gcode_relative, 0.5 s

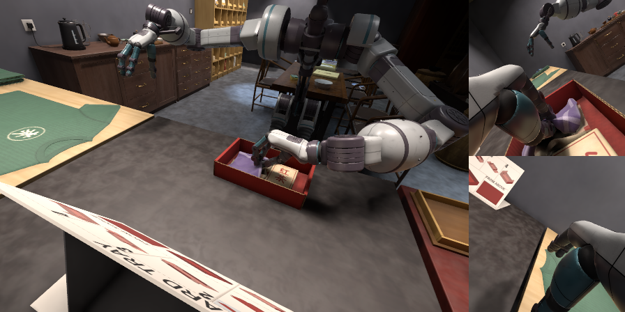R 594 -573 1033, 25 0 -97, 97 2 25, 119, tips 22 -14 152, 30 129 154, 6 130 155. L 708 -16 882, -6 -52 -85, 11 84 -52, 0, tips 20 -44 153, 30 -61 154, 7 -60 153. Base. Camera 1273 85 1271, -78 -27 -56, -38 92 10

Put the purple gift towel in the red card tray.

T2 G91 G1 X0.2 Y1.7 Z-0.5 A-0.4 B0.0 C-0.1 S0.0
T2 M100 (thumb) -0.8 10.2 3.5
T2 M100 (index) 0.5 -10.9 3.2
T2 M100 (middle) -0.3 -7.4 1.4
